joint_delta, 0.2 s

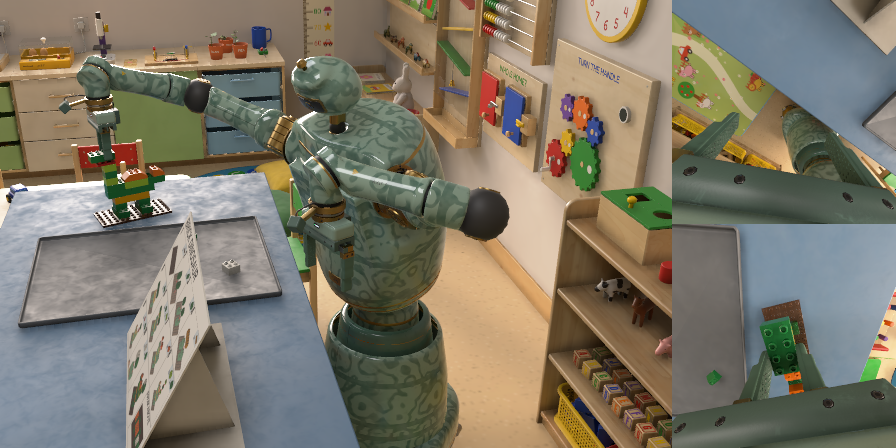R joints 143 70 -106 73 -136 139 -45, 522 -538 187, 1 2 -100, -9 -100 -2, 31. L joints 162 70 -118 131 158 -119 98, 393 300 164, 0 0 -100, 0 -100 0, 110. Torso joints 154. Base. Camera 1142 1389 893, -52 -74 -43, -82 58 0

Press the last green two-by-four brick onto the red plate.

R489499504499506491507470 L499499500499499501499500 B500500500
